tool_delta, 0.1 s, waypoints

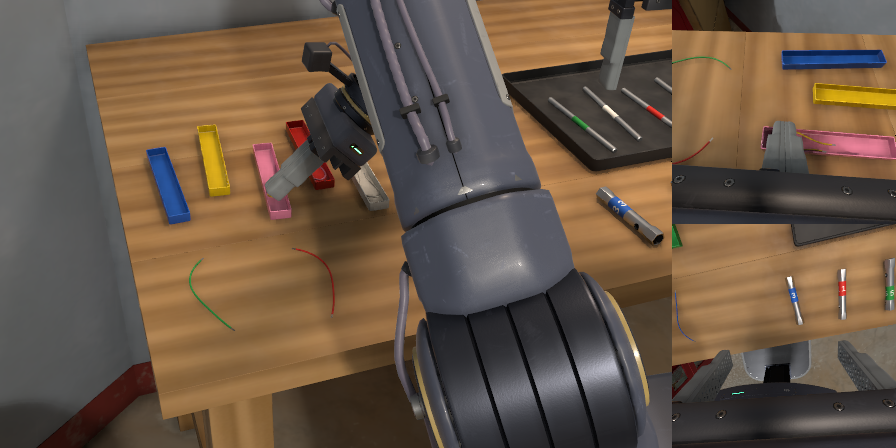R 333 342 712, 0 100 0, 98 0 21, 110. L -54 516 751, -69 70 -16, -22 0 98, 0. Camera 546, 1 60 80, 100 -2 0

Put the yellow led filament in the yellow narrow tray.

R500500501500500500500 L531530469500499500503
